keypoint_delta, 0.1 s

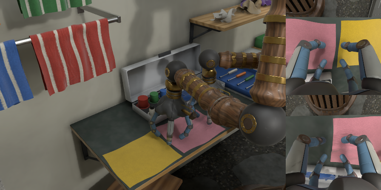R 267 728 1017, 9 99 7, -99 8 15, 76, tips 0 -47 179, 49 0 179, 0 48 179, -47 0 179. L 79 729 884, -9 99 -7, -14 -8 -99, 76, tips 0 47 179, 48 0 179, 0 -48 179, -47 0 179. Base. Camera 1541, -2 52 86, 100 5 0

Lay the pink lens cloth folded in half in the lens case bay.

R503501500496500502504499500t500500500i499500500m500499500r500500500 L498501499499500504498499495t500500500i500500500m500501500r500500500 B500500500
